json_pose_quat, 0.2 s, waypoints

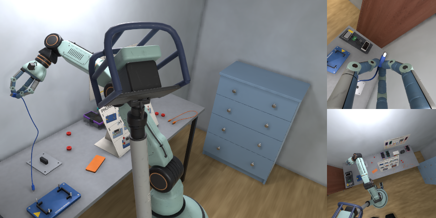R 553 231 496, 6 76 -65, 99 4 15, 4, tips 0 -13 146, 5 6 144, -7 6 145. Base. Camera -415 746 1072, 43 -74 -51, -83 -55 11
{"arm": {"position": [0.553, 0.231, 0.496], "rotation": [0.254, -0.605, -0.676, -0.336], "gripper": 0.004, "thumb": [0.000, -0.013, 0.146], "index": [0.005, 0.006, 0.144], "middle": [-0.007, 0.006, 0.145]}, "base": [0.000, 0.000, 0.000]}

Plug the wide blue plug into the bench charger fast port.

{"arm": {"position": [0.536, 0.220, 0.556], "rotation": [0.305, -0.659, -0.587, -0.356], "thumb": [0.000, 0.005, 0.136], "index": [-0.011, -0.006, 0.131], "middle": [0.012, -0.007, 0.131]}}
